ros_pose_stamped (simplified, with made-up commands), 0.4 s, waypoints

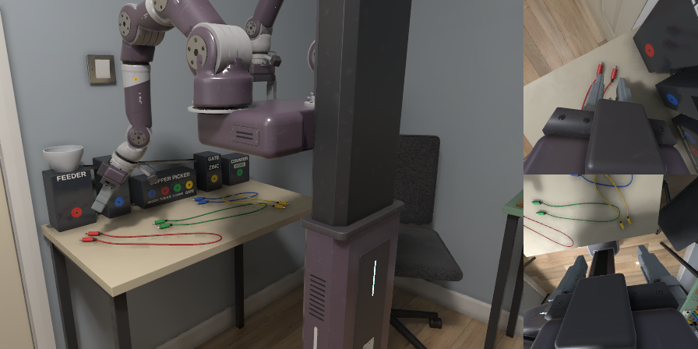R 311 -162 344, 0 0 -100, 0 -100 0, 94. L 461 297 97, 32 43 -85, 80 -60 -1, 26. Base. Camera -561 684 455, 69 -68 -26, -70 -71 0
right_pose: {position: {x: 0.3105, y: -0.1621, z: 0.3440}, orientation: {x: 1.000, y: 0.000, z: -0.001, w: 0.000}}
right_gripper: {position: 0.0940}
left_pose: {position: {x: 0.4610, y: 0.2973, z: 0.0973}, orientation: {x: -0.861, y: -0.427, z: -0.247, w: 0.126}}
left_gripper: {position: 0.0256}
base: {forward: 0.0000, left: 0.0000, turn_left: 0.000}

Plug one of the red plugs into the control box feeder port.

right_pose: {position: {x: 0.3110, y: -0.1620, z: 0.3438}, orientation: {x: 1.000, y: 0.000, z: -0.001, w: 0.000}}
left_pose: {position: {x: 0.4798, y: 0.3001, z: 0.0634}, orientation: {x: -0.871, y: -0.384, z: -0.280, w: 0.124}}
